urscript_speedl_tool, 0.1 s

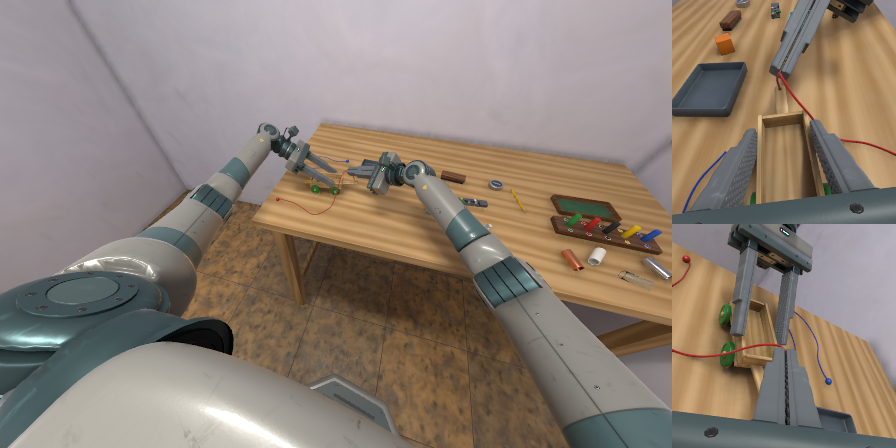R 55 494 678, -67 40 63, 44 -47 77, 1. L -17 534 698, 83 54 -13, -15 -1 -99, 59. Camera 589, 0 75 66, 100 0 0

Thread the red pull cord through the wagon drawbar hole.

speedl(in_tool([0.000, 0.000, 0.000, 0.00, 0.00, 0.00]), a=5) # right
rq_move(255) # right
speedl(in_tool([0.000, 0.000, 0.000, 0.00, 0.00, 0.00]), a=5) # left
rq_move(155) # left
